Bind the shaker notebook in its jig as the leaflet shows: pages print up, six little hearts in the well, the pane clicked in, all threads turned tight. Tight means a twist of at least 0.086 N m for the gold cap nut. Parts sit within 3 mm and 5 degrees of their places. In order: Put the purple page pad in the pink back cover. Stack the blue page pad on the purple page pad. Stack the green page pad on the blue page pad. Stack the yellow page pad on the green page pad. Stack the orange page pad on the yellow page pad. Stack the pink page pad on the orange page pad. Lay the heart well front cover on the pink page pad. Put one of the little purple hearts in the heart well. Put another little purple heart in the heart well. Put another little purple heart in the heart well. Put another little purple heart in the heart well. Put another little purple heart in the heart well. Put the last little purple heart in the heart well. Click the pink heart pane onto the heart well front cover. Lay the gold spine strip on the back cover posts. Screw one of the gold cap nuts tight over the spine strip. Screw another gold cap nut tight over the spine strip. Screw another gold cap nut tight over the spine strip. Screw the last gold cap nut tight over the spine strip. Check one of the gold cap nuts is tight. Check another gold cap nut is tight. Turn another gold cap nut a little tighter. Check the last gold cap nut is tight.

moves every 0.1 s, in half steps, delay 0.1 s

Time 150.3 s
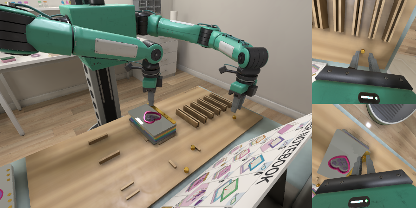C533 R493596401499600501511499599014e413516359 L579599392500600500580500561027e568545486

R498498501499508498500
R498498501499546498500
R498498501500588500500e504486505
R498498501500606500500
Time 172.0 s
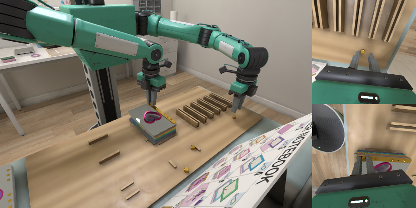C533 R493596401499600501572501431013e415509361 L579599391500600500580500561027e568545486

R496498502500610500500
R496498502500610500500e506480508
R496498502500610500500
R498498501499608498500
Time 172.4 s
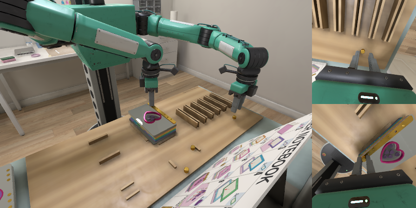C533 R493596401500600501507501400013e416504362 L579599391500600500580500561027e568544486

R498498501499608498500e508478512
R498498501500610500500
R498498501500608500500
R498496501500608500500
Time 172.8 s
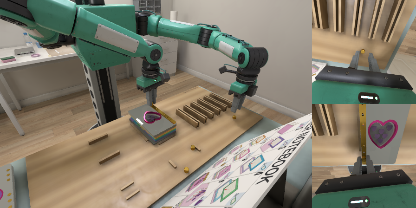C533 R493596401500600500424500435013e417499365 L579599392500600500580500561027e568545486

R498496501500610500500e509474515
R498496501500608500500
R498496501499608498500
R498496501499584498500
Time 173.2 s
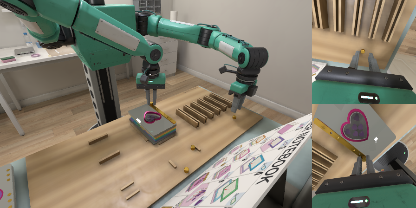C533 R493596401499600501400499503013e419494368 L579599391500600500580500561027e568545486

R498496501500540500500
hold
hold
R498496501500502500510
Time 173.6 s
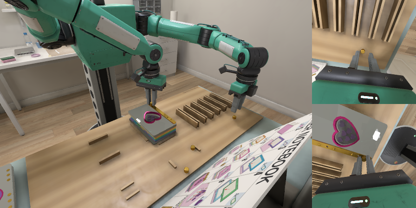C533 R493596401500600500408499540013e420491370 L579599392500600500580500561027e568545486

R498496501500502500509
hold
hold
R496500502500492500500
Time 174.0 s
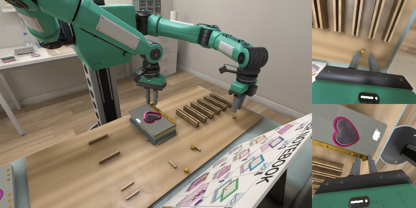C533 R493596401499600500409499541022e420491370 L579599392500600500580500561027e568545486

R496500502500452500500
R498498501500412500500e492526482
R497498499500394500500
R498500501500392500500
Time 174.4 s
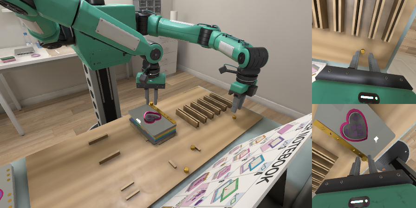C533 R493596401500600500400499506022e419493368 L579599392500600500580500561027e568545486

R498500501500392500500
R496498500500392500500e494526487
R496498502500390500500
R498500501500390500500
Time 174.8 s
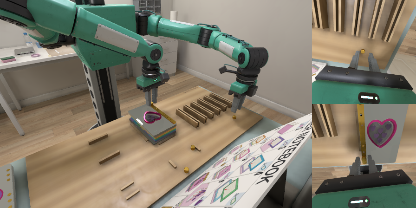C533 R493596401499600501436500423022e417499365 L579599391500600500580500561027e568545486

R498498501500392500500
R498498501500392500500e496522491
R498498501499390498500
R498500501500392500500
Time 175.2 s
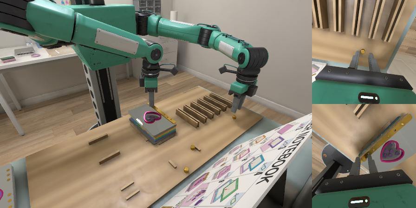C533 R493596401500600500514500401022e416505362 L579599391500600500580500561027e568545486

R498500501500392500500e499518494
R497498499500392500500
R496498502500392500500
R496500502500392500500
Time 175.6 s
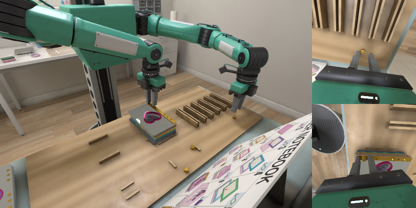C533 R493596401500600501583500444022e415508361 L579599392500600500580500561027e568544486

R498498501500392500500
R498498501500400500500e501512497
R498498501498438501500
R498498501500480500500
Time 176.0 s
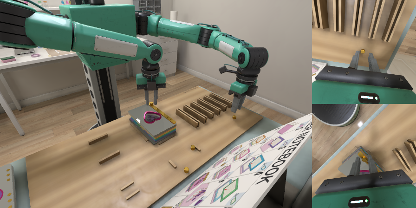C533 R493596401500600501599500517022e414512359 L579599391500600500580500561027e568544486

R498498501500496500500
hold
hold
R498500501500502500478
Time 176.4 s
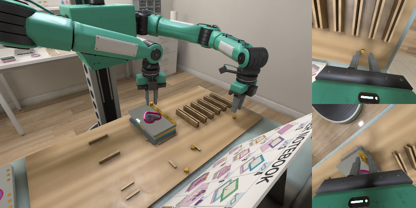C533 R493596401500600500598500521022e414512360 L579599391500600500580500561027e568544486

hold
hold
hold
R498498501500508500500
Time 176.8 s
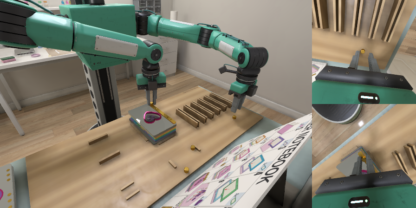C533 R493596401500600500598500520013e414512360 L579599392500600500580500561027e568544486

R498498501500546500500
R498498501500588500500
R498498501499606498500e502488504
R498498501499608498500
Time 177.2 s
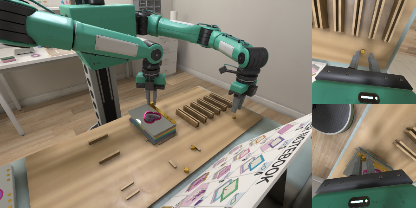C533 R493596401499600501597501476014e414511360 L579599391500600500580500561027e568544486

R498498501500608500500e505486506
R498498501502610499500
R496498502499610498500
R496498502499610498500e505484506
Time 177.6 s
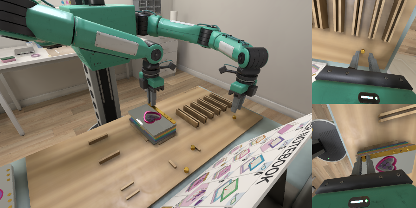C533 R493596401500600501547501412014e415508361 L579599392500600500580500561027e568545486

R496498502500610500500
R496498502500610500500e509482509
R499498503502610499500
R498498501500610500500e508478512
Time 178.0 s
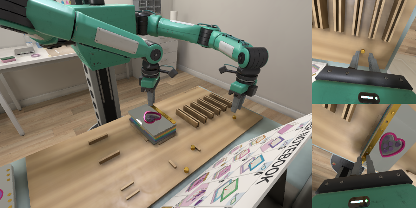C533 R493596401500600500467500406014e416503363 L579599391500600500580500561027e568545486

R498498501500610500500
R498498501499608498500
R498498501499608498500e511476515
R498496501500610500500
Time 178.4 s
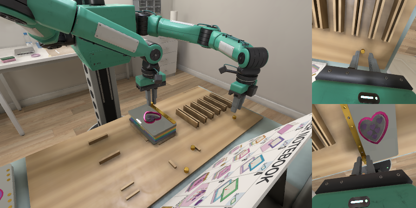C533 R493596401500600500408500461014e417498365 L579599392500600500580500561027e568545486

R498496501500612500500
R498496501500602500500
R498496501500564500500
hold
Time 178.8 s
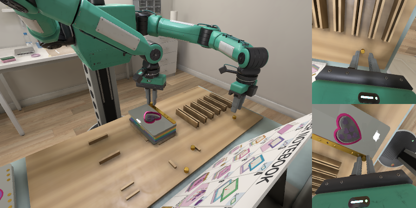C533 R493596401500600500407499536014e419492369 L580599392500600500580500561027e568545486

hold
hold
R497498499500500500510 L497502499
R497496499 L497508495500498500500
R494486496500498500500 L497518493
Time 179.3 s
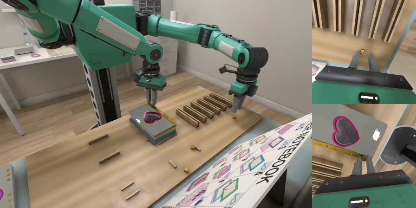C533 R493596401500600500408499540019e420492370 L580599391500600499580500561027e568545486

R490476492500490500500 L497526495e492508484
R475470474500470500500 L499528498
R458468453500448500500e439500473 L497522499
R444476431500428500500e420512464 L496516500
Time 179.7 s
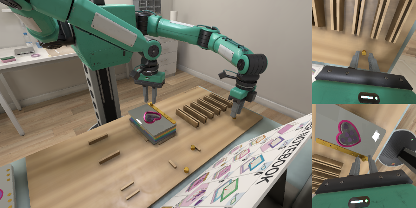C533 R491592398499600500404499530024e415490368 L580604390500600500579501561027e567546484

R434486420500416500500e411526460 L497506499
R430490416500408500500e405532462 L498502501
R430490416498408501500e410528471 L496498502502500499473
R431492417498410501500
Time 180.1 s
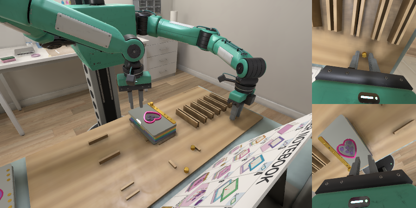C533 R478588381500600501405500469024e395494360 L579607390500600500579500561027e566548484

R431490417498410501500
R433490417498408501500
R434490418498408501500 L498496501
R434492420498412501500e433524498 L496484500498498501500
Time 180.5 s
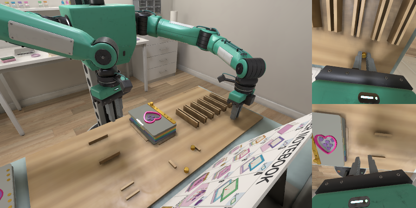C533 R465586364500600500440500420024e374501356 L579607390500600501579500561013e566548483

R440492428499420503500 L487470500498492501500
R456492448499440503500 L464458493500478500500
R472494469500462500500 L439452487500464500500
R486498484500482500500 L413456479500450500500
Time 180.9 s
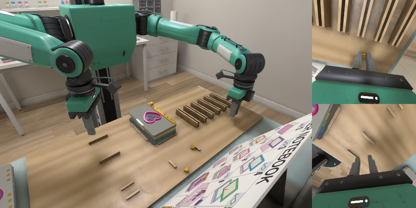C533 R451585346500600500503500400024e360505356 L575602389500600500574500568013e566546483

R497498497 L396466475500442500500e484492466
L389472474500438500500e481492463
L390474476500438500500e477496460
L390476476501438502500e472500454
